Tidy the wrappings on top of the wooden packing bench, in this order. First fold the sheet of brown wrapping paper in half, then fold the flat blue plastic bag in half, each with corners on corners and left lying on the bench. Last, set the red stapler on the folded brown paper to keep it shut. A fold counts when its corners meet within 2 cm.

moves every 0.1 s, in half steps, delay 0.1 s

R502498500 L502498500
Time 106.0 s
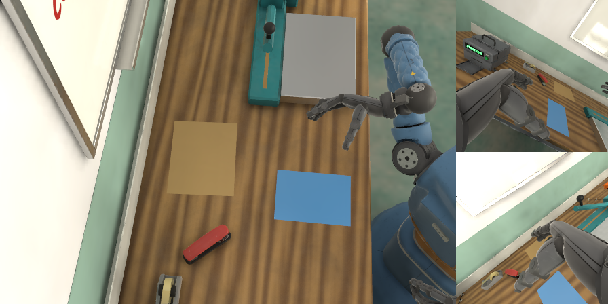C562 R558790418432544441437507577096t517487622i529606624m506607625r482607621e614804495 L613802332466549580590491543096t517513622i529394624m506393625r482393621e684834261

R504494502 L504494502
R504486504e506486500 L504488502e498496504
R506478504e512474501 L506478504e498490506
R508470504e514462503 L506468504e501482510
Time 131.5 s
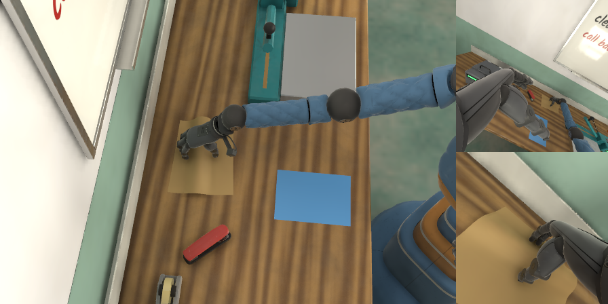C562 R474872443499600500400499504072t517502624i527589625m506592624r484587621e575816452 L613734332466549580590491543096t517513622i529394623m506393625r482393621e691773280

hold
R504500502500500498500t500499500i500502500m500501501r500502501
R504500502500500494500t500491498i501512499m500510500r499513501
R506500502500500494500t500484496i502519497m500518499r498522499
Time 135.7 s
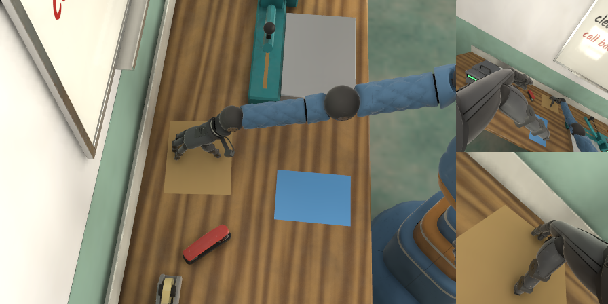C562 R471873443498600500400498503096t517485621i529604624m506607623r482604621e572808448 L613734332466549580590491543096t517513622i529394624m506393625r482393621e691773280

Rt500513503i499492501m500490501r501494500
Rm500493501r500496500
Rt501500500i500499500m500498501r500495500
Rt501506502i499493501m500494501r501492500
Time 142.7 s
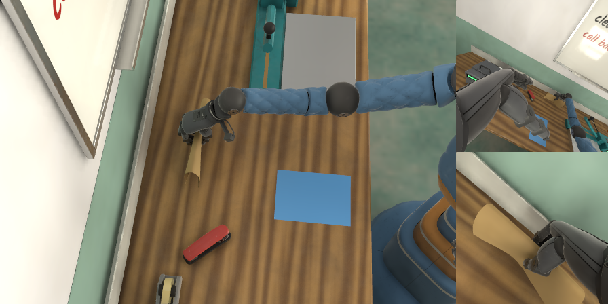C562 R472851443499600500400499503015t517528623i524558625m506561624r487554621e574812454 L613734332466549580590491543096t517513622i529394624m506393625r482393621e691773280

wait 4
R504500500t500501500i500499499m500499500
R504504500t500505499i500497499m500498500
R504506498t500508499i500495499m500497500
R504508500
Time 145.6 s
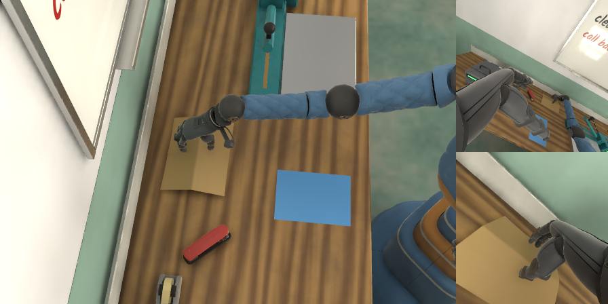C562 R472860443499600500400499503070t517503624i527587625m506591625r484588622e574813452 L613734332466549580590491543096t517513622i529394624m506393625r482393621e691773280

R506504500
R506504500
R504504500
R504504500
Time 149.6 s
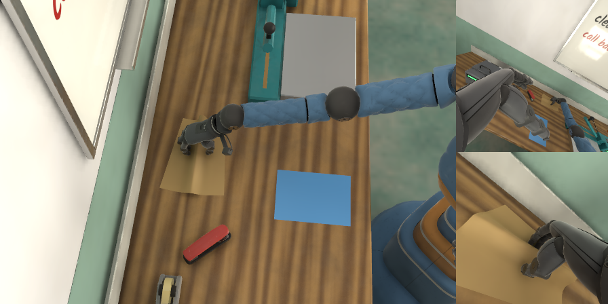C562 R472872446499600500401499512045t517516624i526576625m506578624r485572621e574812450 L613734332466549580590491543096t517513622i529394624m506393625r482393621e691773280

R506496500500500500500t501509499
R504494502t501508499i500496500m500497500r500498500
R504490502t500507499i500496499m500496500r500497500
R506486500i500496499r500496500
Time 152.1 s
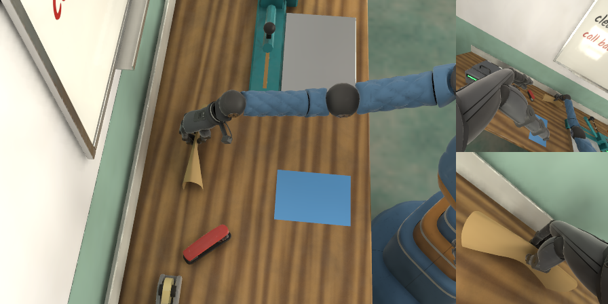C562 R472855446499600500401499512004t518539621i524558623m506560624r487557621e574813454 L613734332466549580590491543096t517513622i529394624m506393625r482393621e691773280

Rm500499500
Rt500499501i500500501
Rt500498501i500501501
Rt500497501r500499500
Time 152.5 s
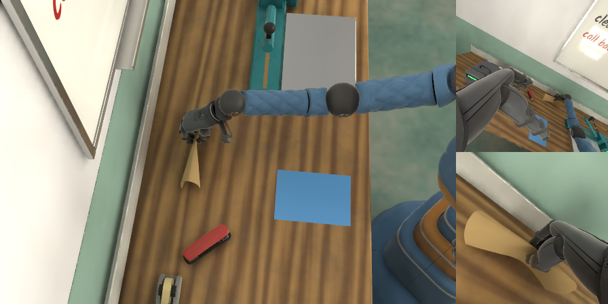C562 R472854446499600500401499512004t518538622i524558624m506559624r487556621e574813454 L613734332466549580590491543096t517513622i529394624m506393625r482393621e691773280

Rr500498500
hold
hold
Rt499499500
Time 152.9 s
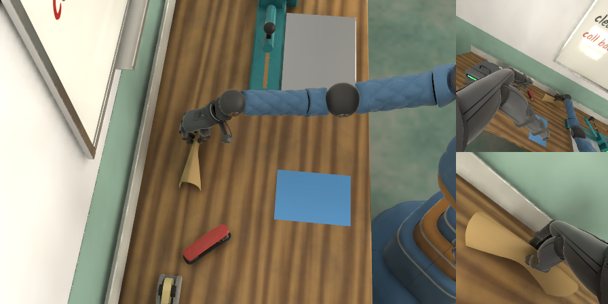C562 R472854446499600500401499512007t518536623i525558624m506559624r487554621e574813454 L613734332466549580590491543096t517513622i529394623m506393625r482393621e691773280

hold
hold
hold
R506496500500500508500
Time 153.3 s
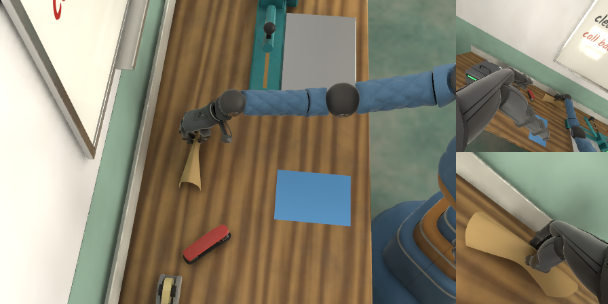C562 R472855446499600500401499512008t517535623i525558624m506559624r487554621e574813454 L613734332466549580590491543096t517513622i529394624m506393625r482393621e691773280

R508494500503500518500
R510492499503500526500t500499501
R510492499504500532500m500501501
R510494499504500536500
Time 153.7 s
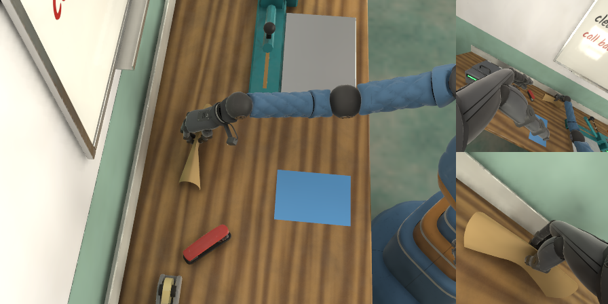C562 R472854446484599502402484512008t517534623i525558624m506559624r487554621e581825460 L613734332466549580590491543096t517513622i529394624m506393625r482393621e691773280

R510496497504500536500
R514500497502500534500t500501500m500499500
R516506497502500534500r500499500
R520512499504500532500
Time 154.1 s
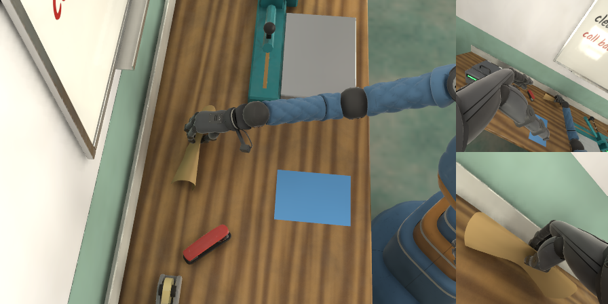C562 R474854446459591505410458511009t517534624i525558624m506560625r487554621e590837465 L613734332466549580590491543096t517513622i529394624m506393625r482393621e691773280

R522518497504500530500
R526522497504500530500
R534528496504500528500
R542532496503500520500
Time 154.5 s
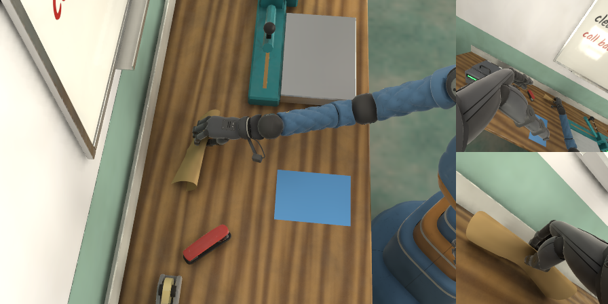C562 R478858445439579507422439509008t517534624i525558624m506559625r487553621e602847464 L613734332466549580590491543096t517513622i529394623m506393625r482393621e691773280

R546532496501500514500
R548530495
R548530495
R544526496
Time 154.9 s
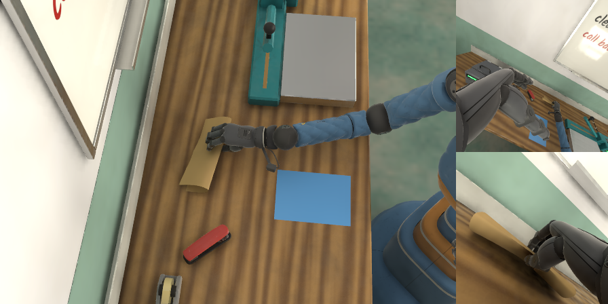C562 R487866444432573508427432509008t517535624i525558624m506559625r487553621e613855462 L613734332466549580590491543096t517513622i529394624m506393625r482393621e691773280

R538522496
R522510499
R508500500
R502498500
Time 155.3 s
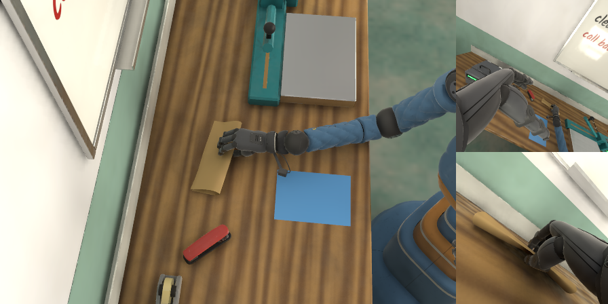C562 R493870444432573508427432509008t517534624i525559624m506559625r487553621e618857461 L613734332466549580590491543096t517513622i529394624m506393625r482393621e691773280

hold
hold
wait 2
R500498500
hold
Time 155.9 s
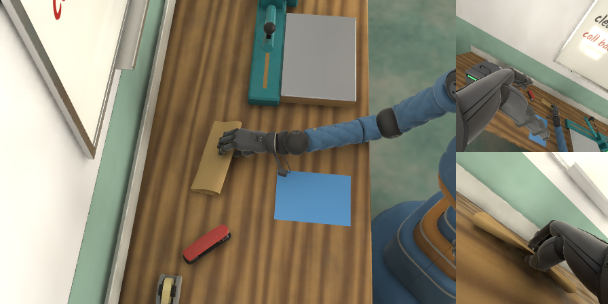C562 R493870444433573508427432509008t517534624i525559624m506559625r487553621e618857461 L613734332466549580590491543096t517513622i529394624m506393625r482393621e691773280

hold
hold
R502494502499500488500t500499500i500501501m500501500r500502501
R500492502499500474500t500491500i501509501m500509500r499511501
R502492502496500466500t500483500i502517500m500515500r498522501
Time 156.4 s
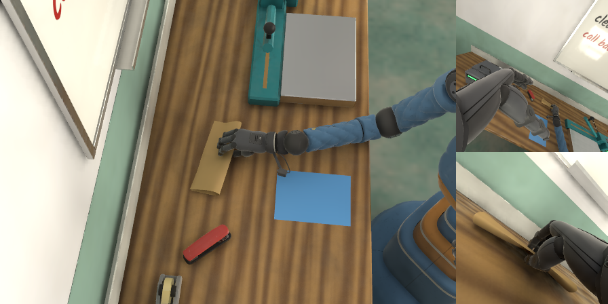C562 R493870444437578507423437509010t517534624i525560625m506560625r487554621e615855465 L613734332466549580590491543096t517513622i529394624m506393625r482393621e691773280

R504494500496500464500t500482500i502518500m500515500r498518500
R506498498496500464500t500483500m500512500r499510499e455468520
R506502500496500462500t500484500r499508499
R506504502496500462500t500485500
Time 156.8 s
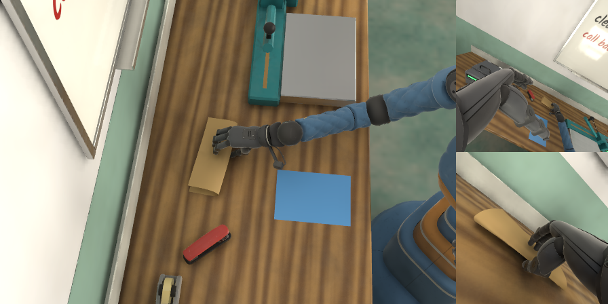C562 R494870443460592505409460511041t517521623i526578625m506577625r485574621e605848470 L613734332466549580590492543096t517513622i529394623m506393625r482393621e691773280

R506504500496500464500t500487500
R506504500496500466500t499489500
R506504500496500468500
R506502502496500470500t499496500
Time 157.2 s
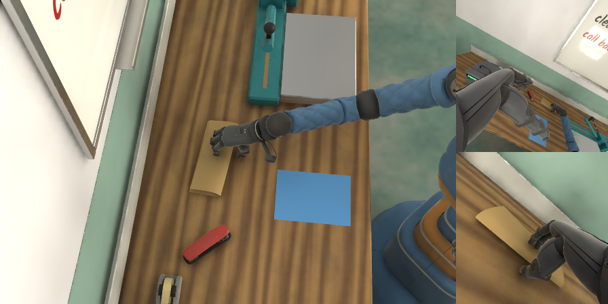C562 R496871443486599502402486512054t517508623i526579625m506579625r484580621e597842468 L613734332466549580590491543096t517513622i529394623m506393625r482393621e691773280

R504498500497500474500t500501500
R502496500497500478500t500507501
R500496500499500482500t500507501
R500496502499500490500t500506500
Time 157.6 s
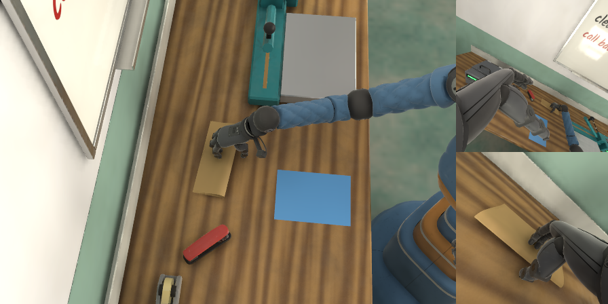C562 R497872443504600499401504512055t517508623i526579625m506579625r484580621e592838466 L613734332466549580590491543096t517513622i529394624m506393625r482393621e691773280

hold
hold
hold
R498496500499500484500t500502500i500497500m500497500r500497500
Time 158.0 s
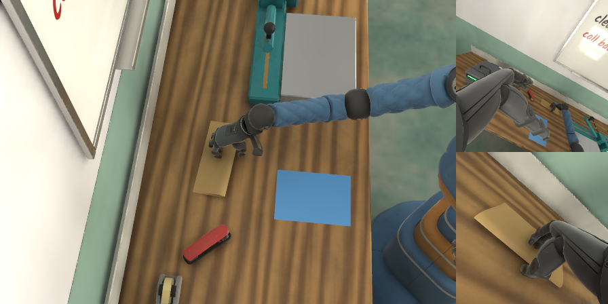C562 R497871443509600499401509512049t517514623i526579625m506579625r484580621e590836465 L613734332466549580590492543096t517513622i529394624m506393625r482393621e691773280

R494492500496500470500t500508500i499491500m500491500r501492500
R490492501496500464500t500501500i500498500m500498500r501494500
R490494503496500466500t500505500i500497500m500499500r501494500
R494494502499500478500t500502500i500496500m500496500r500497500
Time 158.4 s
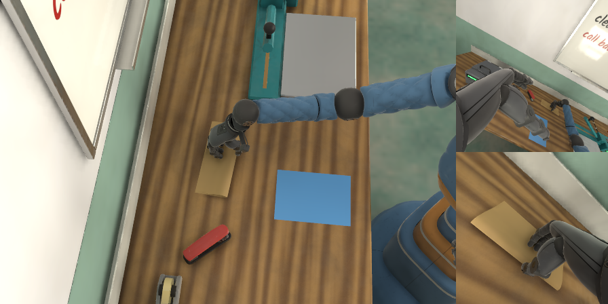C562 R495870443533594496406533511039t517518624i526573625m506575625r485572621e579822457 L613734332466549580590491543096t517513622i529394623m506393625r482393621e691773280

R496496502499500490500t500504500i500495500r500496500
R498498500t500504500m500495500
R498498500t500504500m500497500
R498500500502500504500t500501500i500499500m500499500r500496500
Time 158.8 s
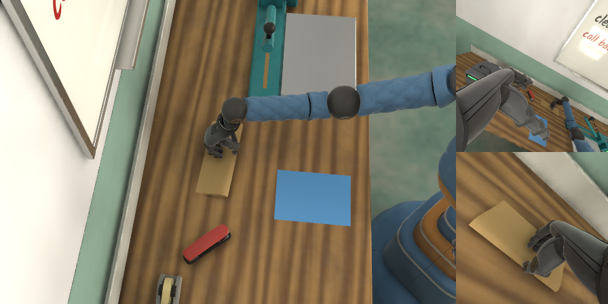C562 R494870444537593495408537511029t517523624i525568625m506569625r485569621e576816454 L613734332466549580590491543096t517513622i529394623m506393625r482393621e691773280

R500500500502500506500t500505499i500496499m500498499r501493500
R504498500500500506500t500501500i500499500m500499500r500499500
Rt500501500i500502500r500503500
Rm500501500
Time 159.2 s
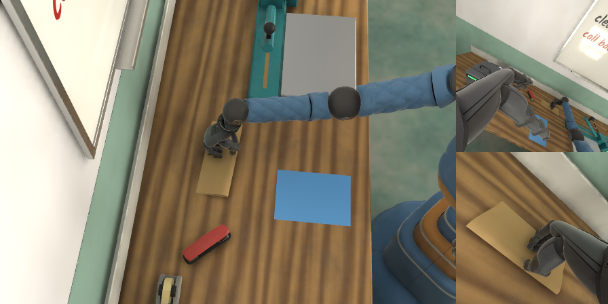C562 R493871444534594496407534511025t517525623i525566624m506567625r486566621e577819455 L613734332466549580590491543096t517513622i529394623m506393625r482393621e691773280

hold
Ri500502501
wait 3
R506498500
Ri500502500
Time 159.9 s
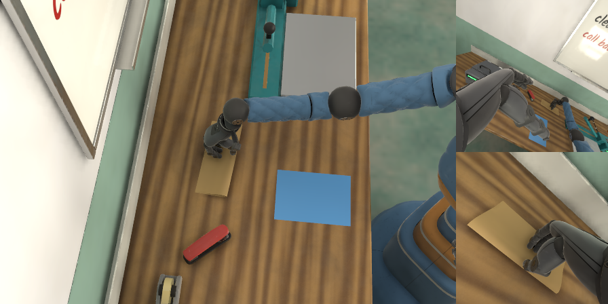C562 R493871444534594496407534511026t517525623i525567625m506568624r486568621e577819455 L613734332466549580590491543096t517513622i529394623m506393625r482393621e691773280

hold
Ri500502500
R504500500500500506500t500501500i500501500r500496500
R508500500503500522500t500505499i500498500m500499500r500495500
